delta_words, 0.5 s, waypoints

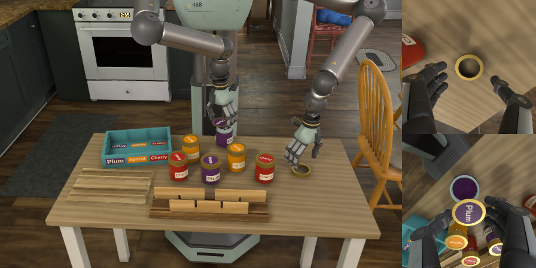R 66 769 1262, 3 100 -3, 77 -4 -63, 62, tips 0 -41 145, 23 37 147, 0 39 147, -23 38 147. L 366 836 1100, -3 100 -1, 89 3 46, 84, tips 0 52 145, 23 -50 147, 0 -50 147, -23 -49 146. Base. Camera 1703, -1 55 84, 100 2 0

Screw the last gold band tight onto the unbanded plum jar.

R right 19 down 29 away 31 tipnear 3 tipleft 1 close 2t500501500i500499500m500499500r500499500 L left 1 down 43 close 10t500492500i500505500m500505500r500506500 B500500500
